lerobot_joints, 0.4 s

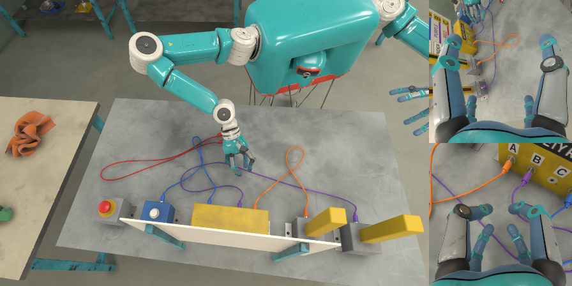R joints 89 108 -107 143 -138 41 27, 400 -377 94, 65 8 -76, -45 -77 -46, 35, tips 0 -24 123, 24 0 123, 0 24 123, -24 0 123. L joints 63 43 -22 99 -68 87 -127, 438 96 269, -14 -79 -59, -98 20 -3, 126, tips 0 73 123, 73 0 123, 0 -73 123, -73 0 123. Torso joints 405. Base. Camera 694 -505 860, -48 7 -87, 27 96 -7
{"right_j1.pos": 89.3, "right_j2.pos": 107.9, "right_j3.pos": -107.2, "right_j4.pos": 143.0, "right_j5.pos": -138.4, "right_j6.pos": 41.2, "right_j7.pos": 26.6, "right_grip.pos": 28, "right_thumb_x.pos": 0.0, "right_thumb_y.pos": -24.4, "right_thumb_z.pos": 122.8, "right_index_x.pos": 24.5, "right_index_y.pos": 0.0, "right_index_z.pos": 123.1, "right_middle_x.pos": 0.0, "right_middle_y.pos": 24.0, "right_middle_z.pos": 122.8, "right_ring_x.pos": -24.1, "right_ring_y.pos": 0.0, "right_ring_z.pos": 122.7, "left_j1.pos": 63.3, "left_j2.pos": 43.2, "left_j3.pos": -22.3, "left_j4.pos": 98.9, "left_j5.pos": -68.4, "left_j6.pos": 87.0, "left_j7.pos": -126.7, "left_grip.pos": 100, "left_thumb_x.pos": 0.0, "left_thumb_y.pos": 72.7, "left_thumb_z.pos": 123.1, "left_index_x.pos": 72.8, "left_index_y.pos": 0.0, "left_index_z.pos": 123.1, "left_middle_x.pos": 0.0, "left_middle_y.pos": -72.8, "left_middle_z.pos": 123.1, "left_ring_x.pos": -72.8, "left_ring_y.pos": 0.0, "left_ring_z.pos": 123.1, "t1.pos": 404.6, "forward.pos": 0.0, "left.pos": 0.0, "turn_left.pos": 0.0}

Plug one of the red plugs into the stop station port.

{"right_j1.pos": 84.7, "right_j2.pos": 118.6, "right_j3.pos": -105.8, "right_j4.pos": 140.0, "right_j5.pos": -103.5, "right_j6.pos": 24.3, "right_j7.pos": -29.5, "right_grip.pos": 28, "right_thumb_x.pos": 0.0, "right_thumb_y.pos": -24.5, "right_thumb_z.pos": 122.8, "right_index_x.pos": 24.9, "right_index_y.pos": 0.0, "right_index_z.pos": 123.3, "right_middle_x.pos": 0.0, "right_middle_y.pos": 24.2, "right_middle_z.pos": 122.9, "right_ring_x.pos": -24.0, "right_ring_y.pos": 0.0, "right_ring_z.pos": 122.5, "left_j1.pos": 63.3, "left_j2.pos": 43.3, "left_j3.pos": -22.3, "left_j4.pos": 98.9, "left_j5.pos": -68.5, "left_j6.pos": 86.9, "left_j7.pos": -126.6, "left_grip.pos": 100, "left_thumb_x.pos": 0.0, "left_thumb_y.pos": 72.7, "left_thumb_z.pos": 123.1, "left_index_x.pos": 72.8, "left_index_y.pos": 0.0, "left_index_z.pos": 123.1, "left_middle_x.pos": 0.0, "left_middle_y.pos": -72.8, "left_middle_z.pos": 123.1, "left_ring_x.pos": -72.8, "left_ring_y.pos": 0.0, "left_ring_z.pos": 123.1, "t1.pos": 404.7, "forward.pos": -0.1, "left.pos": 0.0, "turn_left.pos": 0.0}
